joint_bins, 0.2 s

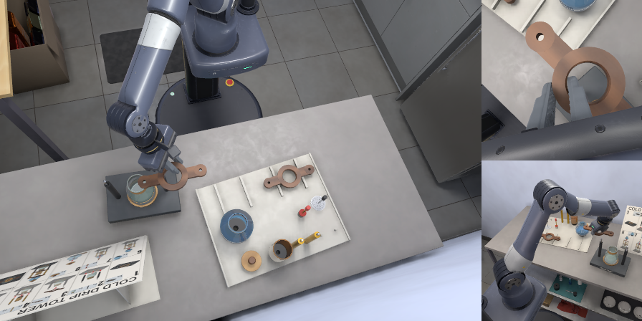R joints 37 43 70 26 70 76, 529 -238 218, 22 35 -91, 84 -54 0, 18. Torso joints 545. Base. Camera 878 -243 1103, -33 19 -92, 28 95 9

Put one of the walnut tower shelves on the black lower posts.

142 133 112 124 141 125 0 128 128 128 128
